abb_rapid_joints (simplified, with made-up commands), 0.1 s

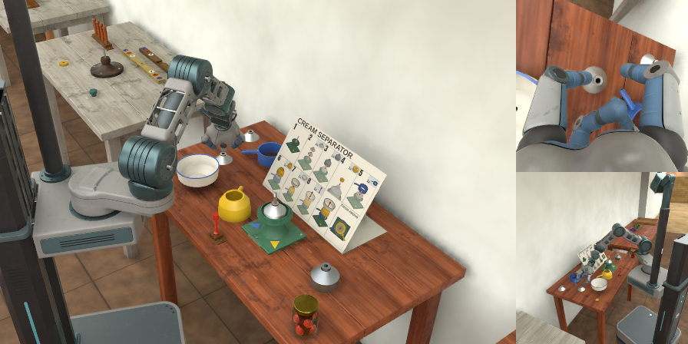R joints 29 -82 52 91 -14 9 68, 472 404 75, 9 51 -86, 99 -17 0, 49, tips 0 -35 157, 52 0 157, 0 33 158, 23 0 98. Torso joints 559. Base. Camera 197 -1358 1216, 18 80 -58, 98 -22 0
MoveAbsJ [29.4,-82.2,51.5,91.4,-13.9,8.5,68.0], v10, fine, tool0;
g_MoveTo 48.6;
Set_thumb [0.0,-34.8,157.3];
Set_index [51.9,0.0,157.4];
Set_middle [0.0,32.8,157.7];
Set_ring [23.4,0.0,98.4];
Set_torso [558.9];
Set_base [0.0,0.0,0.0];

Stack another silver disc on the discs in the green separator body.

MoveAbsJ [28.1,-81.1,53.0,90.0,-14.2,9.1,67.4], v60, fine, tool0;
g_MoveTo 48.7;
Set_thumb [0.0,-34.3,157.8];
Set_index [51.8,0.0,157.4];
Set_middle [0.0,32.7,157.8];
Set_ring [23.4,0.0,99.1];
